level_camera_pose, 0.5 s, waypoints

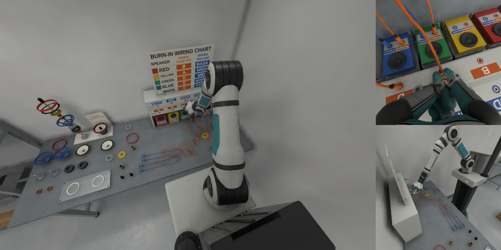R -3 739 729, -38 72 58, -55 -68 49, 24, tips 0 37 63, -16 13 80, 15 10 144, -5 1 138, 13 2 77. Base. Camera 918, 0 80 61, 100 0 0
R499685432462572558445432549024t500500500i500500500m500500500r500500500l500500500 B500500500

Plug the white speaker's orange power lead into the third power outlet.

R499685434462572559446432549008t500497526i522485444m490496496r508503498l482503442
